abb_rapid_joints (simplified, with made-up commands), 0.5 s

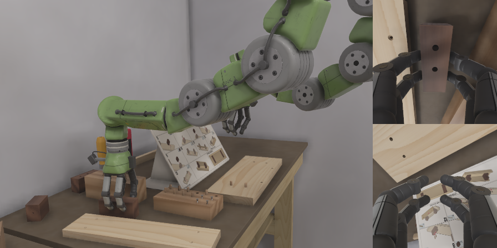R joints 10 8 40 67 129 136 39, 573 -285 162, 14 -2 -99, 18 98 0, 16, tips 18 -16 147, 18 16 147, -18 16 147, -18 -16 147. L joints 4 20 33 36 146 107 -102, 597 232 41, 0 0 -100, 44 -90 0, 33, tips 18 24 146, 18 -25 147, -18 -24 147, -18 25 147. Torso joints 784. Base. Camera -170 782 420, 67 -72 -17, -74 -68 -4
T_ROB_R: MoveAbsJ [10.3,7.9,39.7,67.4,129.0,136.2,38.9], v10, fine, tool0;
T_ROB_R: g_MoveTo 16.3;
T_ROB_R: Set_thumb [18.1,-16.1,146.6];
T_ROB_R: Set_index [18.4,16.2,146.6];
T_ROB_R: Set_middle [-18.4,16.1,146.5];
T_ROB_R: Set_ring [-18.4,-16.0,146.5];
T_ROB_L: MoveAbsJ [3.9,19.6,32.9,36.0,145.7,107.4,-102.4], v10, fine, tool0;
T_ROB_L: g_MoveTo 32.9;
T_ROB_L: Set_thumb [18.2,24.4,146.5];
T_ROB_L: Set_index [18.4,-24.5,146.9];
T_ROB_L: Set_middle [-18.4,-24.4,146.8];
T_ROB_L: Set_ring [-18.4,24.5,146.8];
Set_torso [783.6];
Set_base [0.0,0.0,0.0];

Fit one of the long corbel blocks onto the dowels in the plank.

T_ROB_R: MoveAbsJ [10.3,7.8,39.7,67.5,129.0,136.2,38.9], v10, fine, tool0;
T_ROB_R: Set_thumb [18.1,-16.2,146.5];
T_ROB_R: Set_index [18.4,16.1,146.6];
T_ROB_R: Set_middle [-18.4,16.1,146.4];
T_ROB_R: Set_ring [-18.4,-16.1,146.4];
T_ROB_L: MoveAbsJ [3.8,18.4,35.1,36.7,144.5,109.8,-103.4], v30, fine, tool0;
T_ROB_L: g_MoveTo 15.3;
T_ROB_L: Set_thumb [18.2,-27.1,105.4];
T_ROB_L: Set_index [18.4,39.3,81.3];
T_ROB_L: Set_middle [-18.4,38.3,82.7];
T_ROB_L: Set_ring [-18.4,-39.5,82.7];
Set_base [0.1,-0.1,0.0];
